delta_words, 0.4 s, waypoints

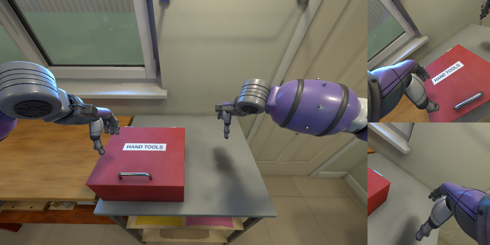R 159 381 407, 0 100 0, -1 0 100, 93, tips 15 -7 125, 21 101 125, 4 100 126, -13 101 122. L -226 319 277, 1 99 -13, -3 -13 -99, 69, tips 14 -5 124, 21 -89 125, 4 -89 125, -13 -90 122. Base. Head 0 42. Camera 1443, 0 67 74, 100 0 0

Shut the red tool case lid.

R right 0 open 3t500496499i500504499m500505499r500505500 L left 31 up 6 away 11 tipaway 2 open 15t501508500i500492500m500493500r500493500 B500500500
